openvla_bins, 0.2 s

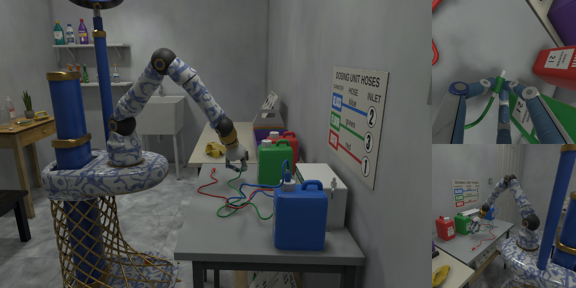R 117 106 1334, 34 69 64, 94 -29 -19, 6, tips 0 -24 144, 5 1 147, -4 2 147. Base. Camera 529, -2 -96 -27

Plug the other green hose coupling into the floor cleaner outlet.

130 112 123 109 124 110 52 128 128 128 128 128 128 128 128 128 128 128 128
